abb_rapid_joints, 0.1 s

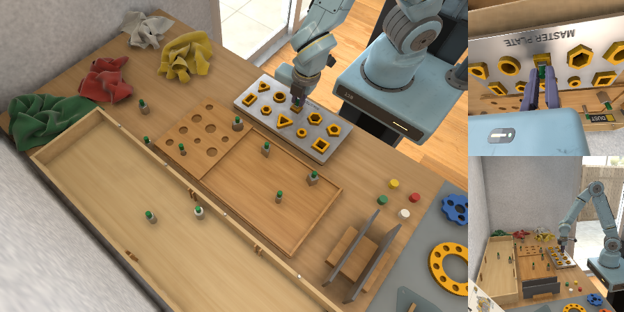R joints 33 20 18 133 -19 33 -20, 402 -104 61, 1 1 -100, -11 99 1, 10. Torso joints 455. Base. Camera 918 158 737, -35 -36 -87, -68 73 -3
MoveAbsJ [32.7,19.5,18.2,132.5,-19.5,33.4,-20.5], vmax, fine, tool0;
g_MoveTo 10.4;
Set_torso [454.8];
Set_base [0.0,0.0,0.0];

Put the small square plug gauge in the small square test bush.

MoveAbsJ [32.7,19.7,18.3,132.6,-19.3,33.3,-20.5], vmax, fine, tool0;
g_MoveTo 25.4;
Set_base [0.0,0.2,0.0];
